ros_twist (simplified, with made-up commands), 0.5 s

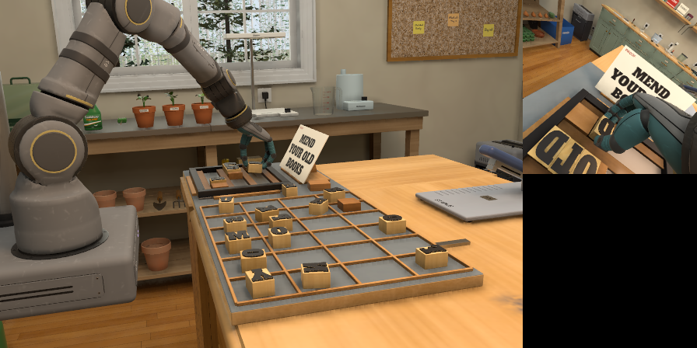R 457 316 52, -12 19 -97, 99 -2 -12, 29, tips 12 19 105, 18 60 105, 4 61 105. Base. Camera 224 -803 297, 21 95 -23, 97 -23 -4

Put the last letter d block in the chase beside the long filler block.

twist: {linear: {x: -0.007, y: 0.005, z: -0.009}, angular: {x: 0.01, y: -0.19, z: 0.00}}
gripper: {position: 0.014}
thumb: {thumb_x: 0.000, thumb_y: 0.000, thumb_z: 0.000}
index: {index_x: 0.000, index_y: 0.000, index_z: 0.000}
middle: {middle_x: 0.000, middle_y: 0.000, middle_z: 0.000}
cmd_vel: {linear: {x: 0.000, y: 0.000}, angular: {z: 0.000}}
